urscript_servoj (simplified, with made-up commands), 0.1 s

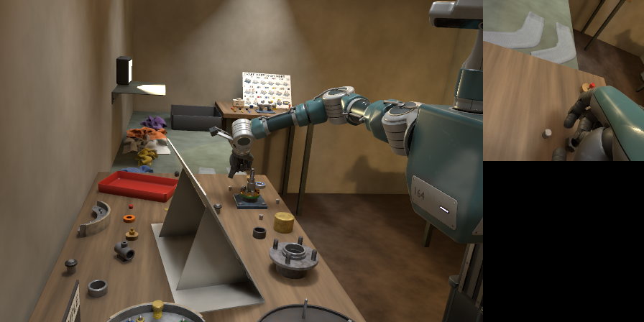R joints 60 91 -84 73 57 -67 113, 351 -736 63, 14 -4 -99, -37 -93 -1, 15, tips 18 26 106, 18 68 108, 6 43 74, -10 41 66, -21 39 59. Torso joints 739. Base. Camera 599 636 555, -19 -94 -29, -98 17 8
servoj([1.0465, 1.5819, -1.4732, 1.2812, 0.9924, -1.1682, 1.9667])
rq_move(216)
set_thumb([0.018, 0.026, 0.106])
set_index([0.018, 0.068, 0.108])
set_middle([0.006, 0.043, 0.074])
set_ring([-0.010, 0.041, 0.066])
set_little([-0.021, 0.039, 0.059])
set_torso([0.739])
set_base([0.000, 0.000, 0.0000])

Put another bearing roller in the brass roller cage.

servoj([1.0223, 1.4882, -1.4832, 1.1257, 1.0198, -1.1738, 2.0135])
set_ring([-0.010, 0.041, 0.065])
set_little([-0.022, 0.040, 0.058])
set_base([0.000, 0.000, -0.0001])
